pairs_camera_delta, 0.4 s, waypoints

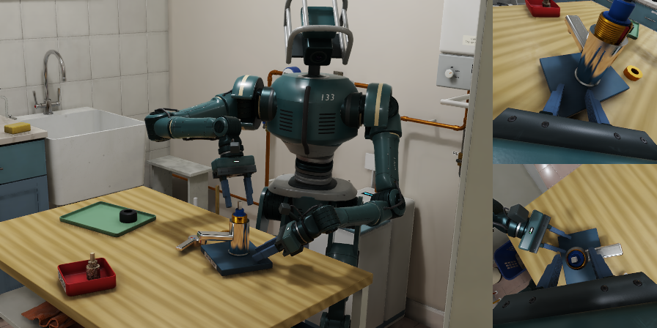R -19 102 1748, 16 97 -17, -93 9 -37, 51. L 35 242 1755, -84 47 29, 18 -27 95, 40. Base. Camera 753, 2 -96 -28

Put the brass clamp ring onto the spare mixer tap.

R: position x=-2 y=-25 z=+1 rotation rx=+0.2 ry=-0.1 rz=+0.0 grip=+11 | L: position x=+3 y=+20 z=+7 rotation rx=-0.1 ry=+0.7 rz=-1.6 | base forward=+0 left=+0 turn_left=+0.0
